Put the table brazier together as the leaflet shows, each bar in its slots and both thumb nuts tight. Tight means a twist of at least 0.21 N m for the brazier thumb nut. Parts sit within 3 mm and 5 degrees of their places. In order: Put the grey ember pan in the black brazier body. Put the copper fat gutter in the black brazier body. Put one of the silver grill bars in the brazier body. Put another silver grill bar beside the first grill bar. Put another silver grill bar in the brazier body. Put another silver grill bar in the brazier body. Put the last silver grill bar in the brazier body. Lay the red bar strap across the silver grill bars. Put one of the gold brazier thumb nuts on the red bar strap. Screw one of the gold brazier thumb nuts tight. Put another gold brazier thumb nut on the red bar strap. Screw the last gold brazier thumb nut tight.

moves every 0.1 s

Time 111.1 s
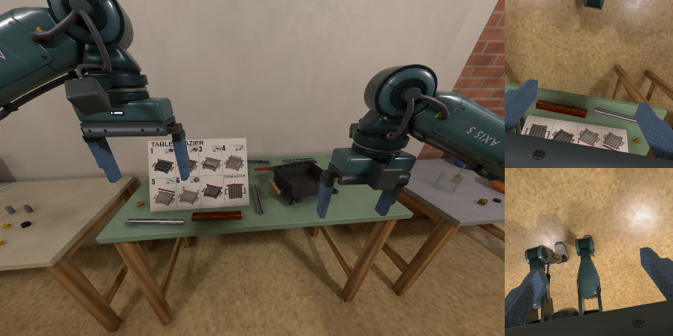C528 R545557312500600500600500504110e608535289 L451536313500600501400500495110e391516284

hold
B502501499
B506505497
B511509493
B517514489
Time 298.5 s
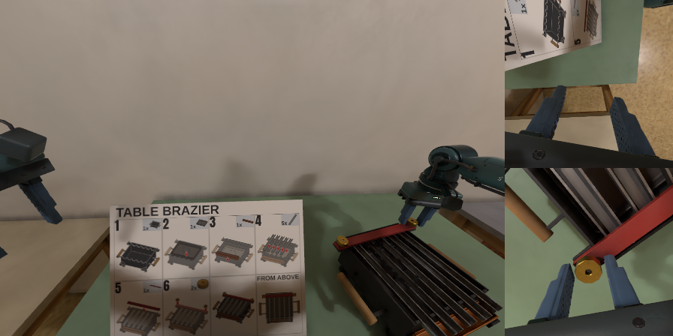C528 R617596341500600501401500510036e624539266 L415548291500600500477501403050e365525246

R500500500500448500500
R500500500500448499500
R500500500500447499500
R500500500500447500500
R500500500500448500500e499497501
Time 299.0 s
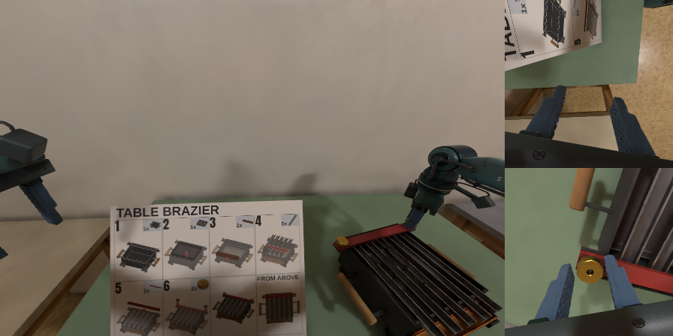C528 R617596341500600500436500423036e624539266 L415548291500600500477501403050e365526246

R500500500500448500500
R500499501501448500500
R500500500501448500500
R500501499500447499500
R500500500500447499500
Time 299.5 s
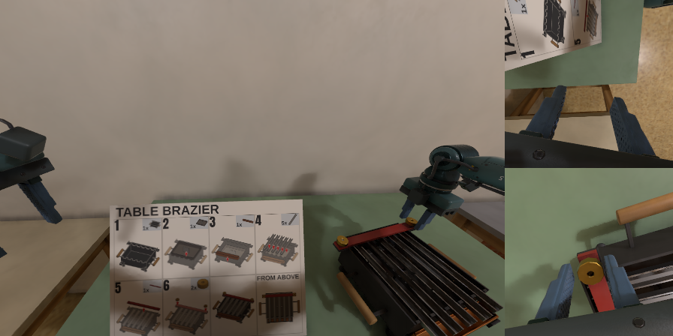C528 R617596341500600501528501404036e624539266 L415548292500600500477501403050e365525246

R500500501500448499500
R500500500500448499500e500498499
R500500500500448500500
R500500500500455500482
R500501500500491500500
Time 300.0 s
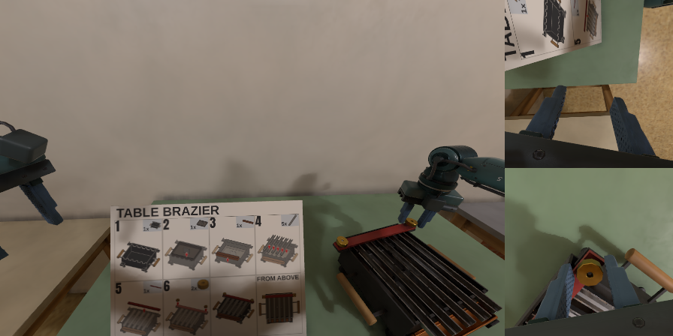C528 R617596341500600500594500465035e624539266 L415549292500600500477501403050e365526246

R500500500500530500500
R500500500500549501500
R499500500500552501500
R499500500500552501500e499496501
R499500500500552501500
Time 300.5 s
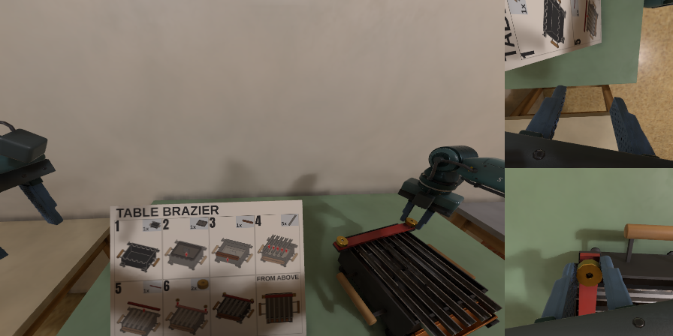C528 R618596341500600501543500410027e624539266 L415548292500600500477501403050e364525246

R499500501500553501500
R498500501500553501500
R498500502500552501500
R498500502500552501500
R498499503500552501500
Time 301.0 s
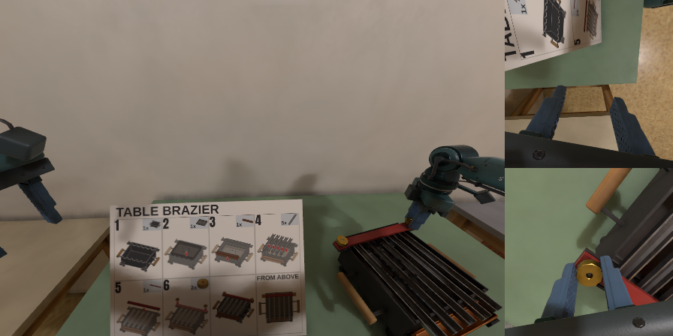C528 R618596340500600500449500414027e624539266 L415548292500600501477501403050e365525246

R499499503501552501500
R499499503501553500500e499497502
R499499504501553500500
R499499504501552500500
R500499504501552500500
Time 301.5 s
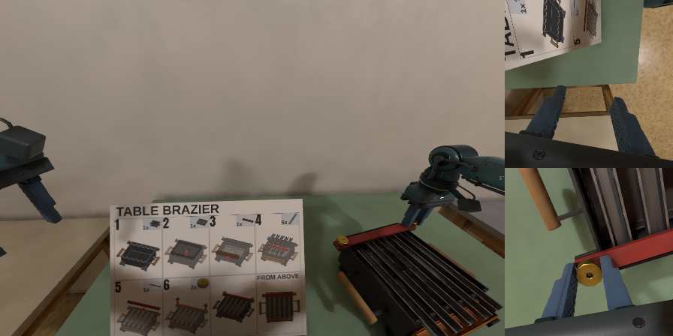C528 R617596340500600499400500495027e624538266 L415548292500600501477501403050e365525246

R500499504501553500500
R501499504501553500500
R501499504501552500500e500498499
R501499504501552500500e500497499
R502499504501553500500e500498499
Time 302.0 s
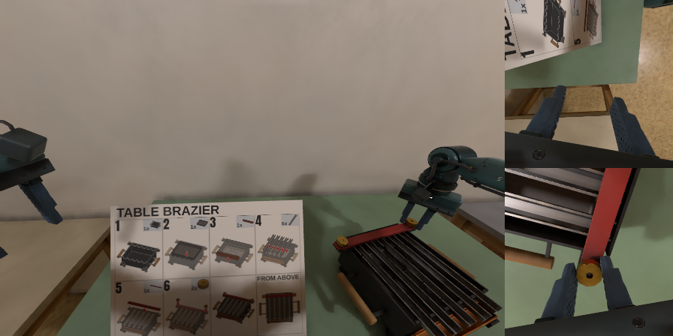C528 R617597340500600499440500580027e624539266 L415548292500600501477501403050e365526246

R502499504501553500500e500500499
R502499503501553500500e500499499
R503499503501553500500
R503499502500553500500
R503499502500553500500
